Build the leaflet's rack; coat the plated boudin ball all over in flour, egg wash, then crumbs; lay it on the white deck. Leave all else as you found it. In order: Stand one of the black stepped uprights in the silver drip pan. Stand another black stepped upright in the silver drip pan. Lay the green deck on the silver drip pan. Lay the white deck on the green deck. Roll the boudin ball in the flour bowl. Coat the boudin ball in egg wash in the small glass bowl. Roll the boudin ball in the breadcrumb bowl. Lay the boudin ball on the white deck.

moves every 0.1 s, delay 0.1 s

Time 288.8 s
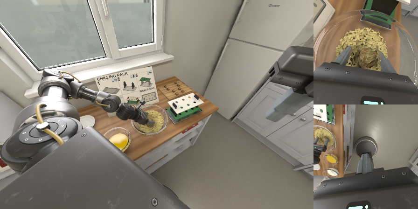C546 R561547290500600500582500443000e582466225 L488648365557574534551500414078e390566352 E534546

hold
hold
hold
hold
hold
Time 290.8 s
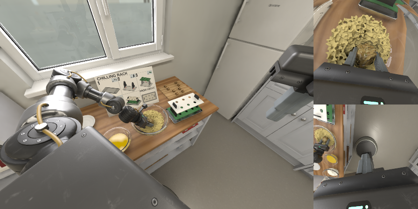C546 R561547290500600500582500443000e582466225 L488655361549582529551500414046e398566357 E534546

L499501502489500519500
L499501502489500519500
L499501501489500519500
L499500501489500519500
L499500501489500519500
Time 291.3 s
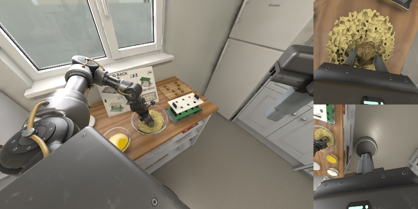C546 R561547290500600500582500443000e582466225 L487656362519598511551500414046e424557368 E534546

L500500501489500519500e549488510
L500499501489500518500
L500499501489500518500
L499500501489500518500
L499500501490500519500
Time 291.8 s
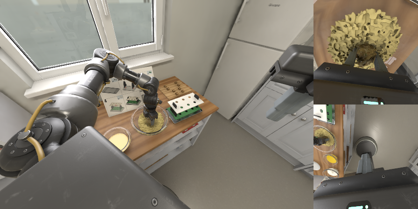C546 R561547290500600500582500443000e582466225 L486656363491599494551499414046e442553371 E534546

L499499501490500518500
L500499501489500518500e553504494
L499499501489500518500e557502490
L499499501489500518500
L500499501492500514532e549507486
